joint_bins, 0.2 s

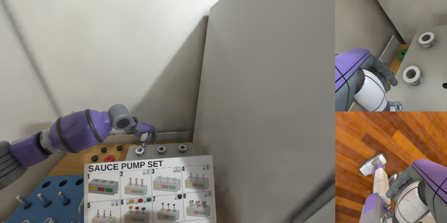R joints -11 29 -45 51 7 22 -152, -28 -214 491, 75 43 -50, -60 12 -79, 30, tips 15 25 124, 21 69 125, 4 69 126, -12 70 122. L joints 92 55 -67 105 63 -63 26, 561 188 970, 0 0 -100, -92 40 0, 28, tips 15 -26 124, 24 -69 126, 7 -68 125, -10 -40 64. Torso joints 440. Base. Camera 173 18 1354, 88 17 -45, 20 -98 0

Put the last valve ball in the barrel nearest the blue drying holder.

128 128 128 128 128 128 128 79 128 128 128 128 128 128 128 128 128 128 128 128 118 155 133 143 129 134 134 74 128 128 128 128 128 128 128 128 128 128 128 128 128 128 128 128
